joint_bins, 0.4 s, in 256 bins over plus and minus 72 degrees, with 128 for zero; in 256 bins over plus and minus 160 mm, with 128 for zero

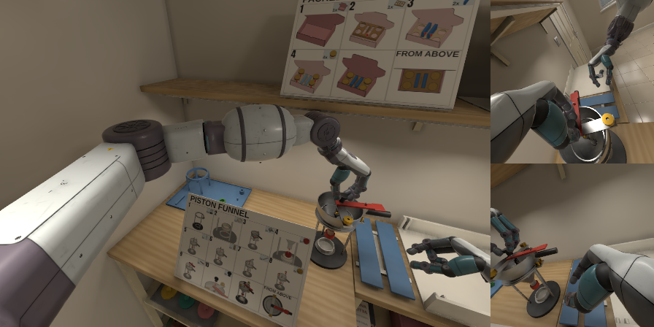R joints 58 100 -80 119 17 1 125, 517 -446 175, 27 71 -65, 93 -36 0, 10, tips 21 37 153, 23 80 154, 8 54 93. L joints 100 12 -89 87 94 -54 -8, 643 -257 287, 0 -2 -100, -16 99 -2, 18, tips 22 -38 153, 30 -77 154, 5 -77 154. Torso joints 553. Base. Camera 138 10 695, 85 9 -52, 10 -99 0

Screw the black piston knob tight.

128 128 128 128 128 128 128 22 128 128 128 128 128 128 128 128 128 129 129 127 130 124 129 137 45 128 137 130 128 122 130 128 123 129 128 128 128 128
